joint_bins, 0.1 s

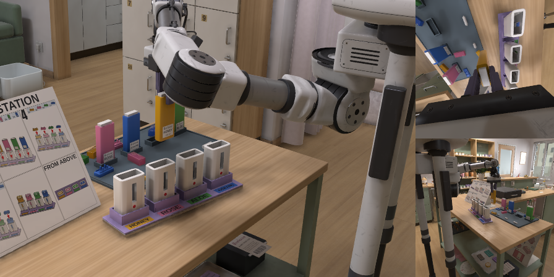R joints -59 103 74 115 -109 -98 48, 660 -8 230, 0 0 -100, -95 30 0, 21. Torso joints 667. Base. Camera 18 1185 702, 37 -84 -39, -91 -42 5

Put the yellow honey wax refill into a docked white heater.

116 126 123 130 127 124 139 1 128 128 128 128
